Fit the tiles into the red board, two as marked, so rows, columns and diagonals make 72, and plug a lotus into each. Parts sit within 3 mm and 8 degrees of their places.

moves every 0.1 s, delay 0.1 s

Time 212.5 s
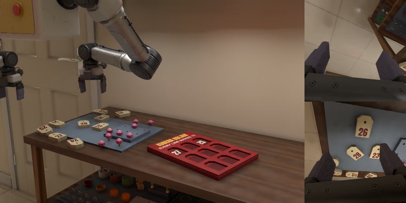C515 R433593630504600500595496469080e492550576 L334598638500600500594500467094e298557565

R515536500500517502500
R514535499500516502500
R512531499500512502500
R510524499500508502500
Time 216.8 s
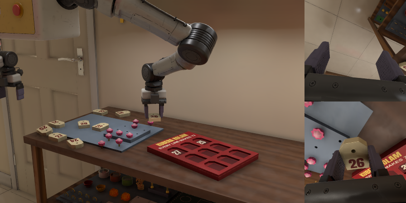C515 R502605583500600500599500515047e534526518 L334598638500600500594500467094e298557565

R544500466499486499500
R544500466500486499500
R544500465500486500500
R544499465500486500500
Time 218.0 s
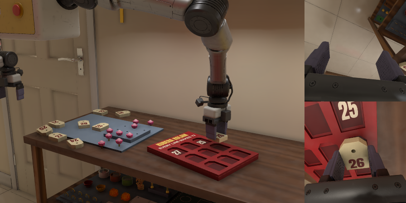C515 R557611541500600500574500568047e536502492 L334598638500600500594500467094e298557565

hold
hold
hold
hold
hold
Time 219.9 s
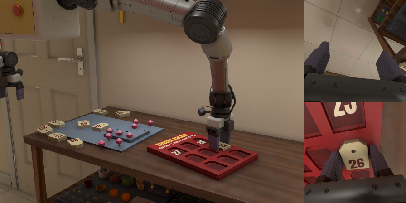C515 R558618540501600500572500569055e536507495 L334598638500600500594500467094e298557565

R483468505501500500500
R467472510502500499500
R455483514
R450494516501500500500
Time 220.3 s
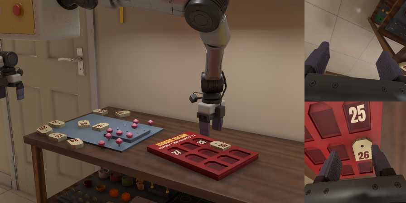C515 R548606542502600502572497569060e536499489 L334598638500600500594500467094e298557565

R448500517502500500500
R448501516
R448501515501501499500
R448500516502501499500
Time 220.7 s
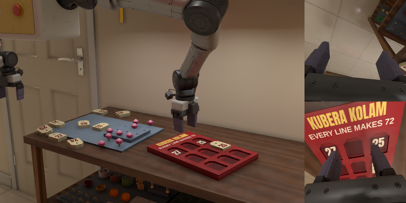C515 R526605549503600504572495569060e536501489 L334598638500600500594500467094e298557565

R448500516
R448500515501500500500e500522517
R448500516502500499500
R449500517
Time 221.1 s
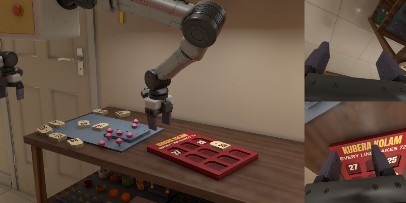C515 R503605556504600506573493568060e535510495 L334598638500600500594500467094e298557565

R448501516501500500500
R448501515502500499500
R449500515
R448500516501500500500
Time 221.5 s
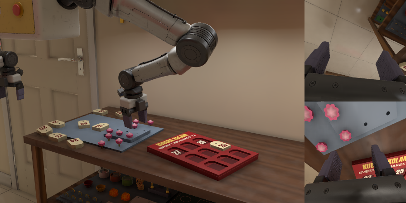C515 R480605562506599509573490568060e532525504 L334598638500600500594500467094e298557565

R448500516501500500500
R448500516502500499500e475540532
R448500515e471539534
R449500516501500499500e466538533
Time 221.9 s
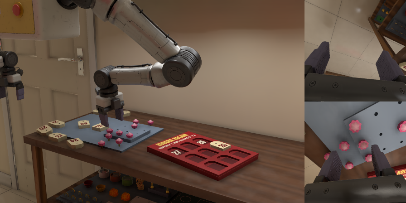C515 R457605569507599511573487568060e522543517 L334598638500600500594500467094e298557565

R449500516502501499500e462535531
R448500515
R448501515501500499500
R449500516502500499500
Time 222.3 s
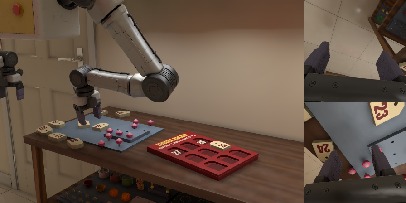C515 R434605575508599513573485567060e506559531 L334598638500600500594500467094e298557565

R448500516
R448500515501500499500
R449500516502500499500e452514527
R449500516e452510526
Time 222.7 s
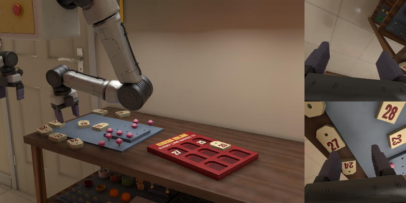C515 R411605582510598515573482566060e484569542 L334598638500600500594500467094e298557565

R450502516502500500500e452507521
R452506514e453504517
R462510511501500499500e463501512
R474511507e475500507
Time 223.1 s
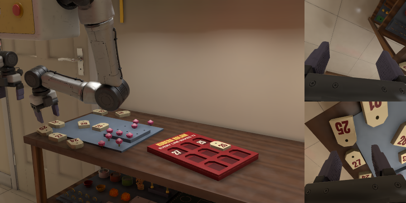C515 R390607588511598518573480566060e463572551 L334598638500600500594500467094e298557565

R488507503
hold
R501500500
hold
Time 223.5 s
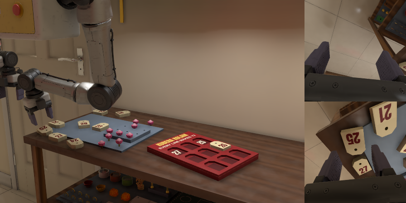C515 R385610589512598518573479565060e456572553 L334598638500600500594500467094e298557565

hold
hold
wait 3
R502513502
R503525503
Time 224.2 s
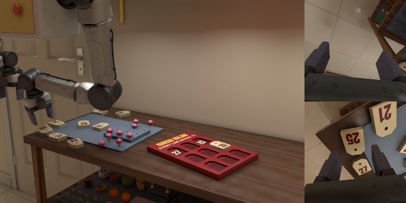C515 R385610590511598518573480565060e456572553 L334598638500600500594500467094e298557565

R503526503
R501520503500500499479
R501512502
R500505501
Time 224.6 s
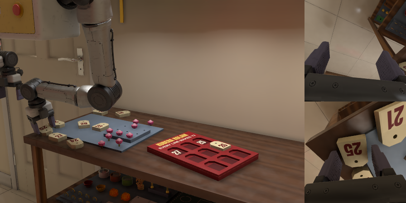C515 R386621591512598518573479565060e456572552 L334598638500600500594500467094e298557565

hold
hold
R500500500
hold
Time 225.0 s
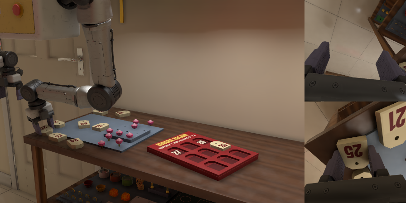C515 R386621591512598518573479565048e456572552 L334598638500600500594500467094e298557565

hold
hold
R501487500500503500500
R504472499500508501500
R513463496499516501500
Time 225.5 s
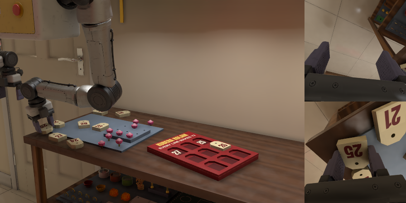C515 R386617591512598518575479563047e456572552 L334598638500600500594500467094e298557565

R526463493499524501500e510503487
R539475490499528501500
R549489487498528501500
R553497486498528501500
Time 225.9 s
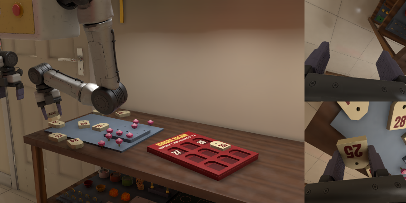C515 R399604588515598511593482533047e461574545 L334598638500600500594500467094e298557565

R553500486499528501500
R552501486500528501500e529496463
R552500486500528501500e528494464
R552500487500528502500e525492464
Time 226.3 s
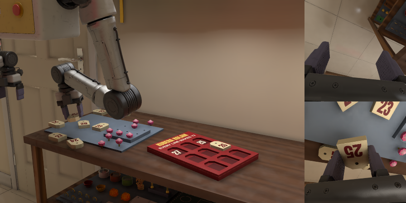C515 R423604582516599503598485492047e474573529 L334598638500600500594500467094e298557565

R552500487500528502500e523490463
R552500487500528501500e522488464
R551501487500528501500e520487466
R551500487501528501500e519486467
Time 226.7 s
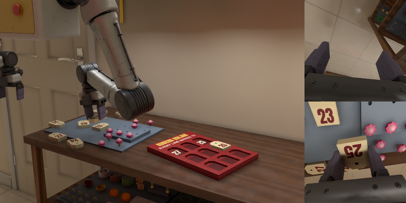C515 R446604577512599496586487451047e485569513 L334598638500600500594500467094e298557565

R552500487501528502500
R551500487501528502500
R551500487501528501500
R551500487501527501500
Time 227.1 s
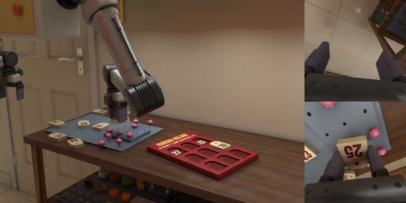C515 R468604571507600493558491419047e492562499 L334598638500600500594500467094e298557565

R551500487501527501500
R552500488502528500500e511484479
R552500488502528500500
R551500488502527500500
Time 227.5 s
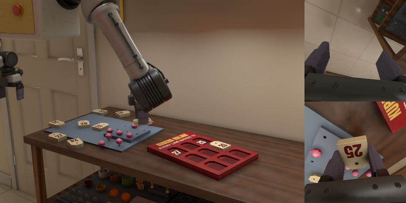C515 R491604566503600494519493402047e498555489 L334598638500600500594500467094e298557565

R551500488502528500500
R551500488502528500500
R552500488502528500500
R552502488502528500500
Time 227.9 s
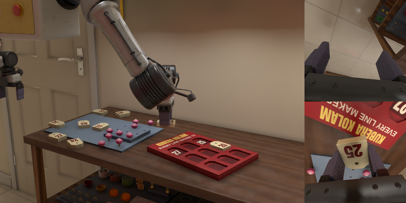C515 R514604561500600496477496403047e499551483 L334598638500600500594500467094e298557565

R551506488502527499500
R548514489501527499500
R544521490501526499500
R534521493501519499500e500506511
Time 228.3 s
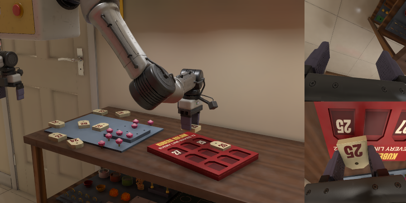C515 R538610556499600499435499424047e499553486 L334598638500600500594500467094e298557565

R522518495501511499500e502503508
R511510498
R503504499500501499500
hold
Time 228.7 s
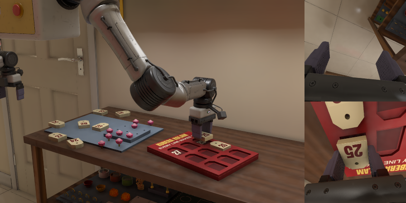C515 R545614554500600500428500431047e499554488 L334598638500600500594500467094e298557565

R499500500
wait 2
R500500501
hold
R500500501
